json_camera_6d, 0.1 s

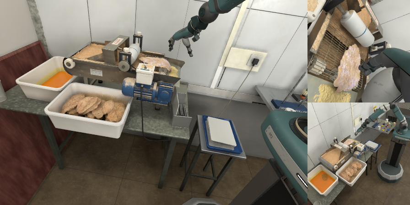R 136 -260 850, 13 58 80, -82 -39 41, 96, tips 15 -12 123, 21 104 125, 4 104 125. Base. Camera 1465, 12 -79 -60
{"arm": {"position": [0.136, -0.260, 0.850], "rotation": [-0.553, 0.714, -0.429, -0.824, -0.390, 0.411], "gripper": 0.096, "thumb": [0.015, -0.012, 0.123], "index": [0.021, 0.104, 0.125], "middle": [0.004, 0.104, 0.125]}, "base": [0.000, 0.000, 0.000]}

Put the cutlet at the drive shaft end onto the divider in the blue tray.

{"arm": {"position": [0.134, -0.259, 0.854], "rotation": [-0.554, 0.715, -0.426, -0.823, -0.395, 0.408], "gripper": 0.096, "thumb": [0.015, -0.010, 0.124], "index": [0.021, 0.104, 0.125], "middle": [0.004, 0.104, 0.125]}, "base": [0.000, 0.000, 0.000]}
